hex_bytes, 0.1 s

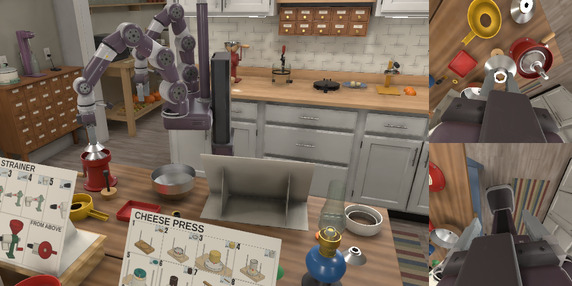R -382 482 1721, 0 100 0, 9 0 100, 94. L -509 534 1258, 1 100 0, -35 1 94, 27. Base. Camera 1588, -1 40 91, 100 1 0

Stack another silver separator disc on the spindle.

800800800800800800000806919795800802853FFF800800800
